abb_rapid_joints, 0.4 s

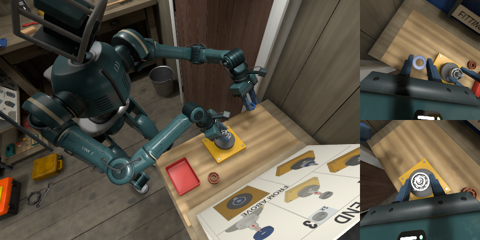R joints 72 1 -70 79 -135 74 37, 559 130 111, 50 35 -79, 57 -82 0, 46. L joints 61 44 -39 94 -125 88 20, 603 277 170, 55 -10 -83, -19 -98 0, 34. Torso joints 365. Base. Camera 666 -282 792, -37 46 -81, 84 53 -8
T_ROB_R: MoveAbsJ [71.6,0.8,-70.4,78.9,-135.0,74.2,37.4], vmax, fine, tool0;
T_ROB_R: g_MoveTo 46.2;
T_ROB_L: MoveAbsJ [60.9,43.6,-38.6,93.6,-124.8,88.3,20.3], vmax, fine, tool0;
T_ROB_L: g_MoveTo 34.0;
Set_torso [365.1];
Set_base [0.0,0.0,0.0];

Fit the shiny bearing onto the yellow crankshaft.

T_ROB_R: MoveAbsJ [70.3,0.9,-71.4,78.6,-136.1,72.6,37.7], vmax, fine, tool0;
T_ROB_R: g_MoveTo 62.2;
T_ROB_L: g_MoveTo 0.6;
Set_base [-0.1,0.3,0.0];
